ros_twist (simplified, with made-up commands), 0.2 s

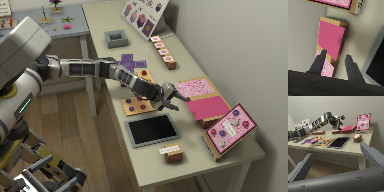R 334 -200 180, 48 87 -7, 87 -49 -2, 110. L 645 258 108, 70 38 -60, -53 -29 -80, 44. Base. Camera 692 -668 929, -16 74 -65, 98 21 0

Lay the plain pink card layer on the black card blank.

right_twist: {linear: {x: 0.000, y: 0.000, z: 0.000}, angular: {x: 0.00, y: 0.00, z: 0.00}}
right_gripper: {position: 0.110}
left_twist: {linear: {x: 0.068, y: 0.040, z: -0.059}, angular: {x: 0.00, y: 0.00, z: 0.00}}
left_gripper: {position: 0.044}
cmd_vel: {linear: {x: 0.000, y: 0.000}, angular: {z: 0.00}}
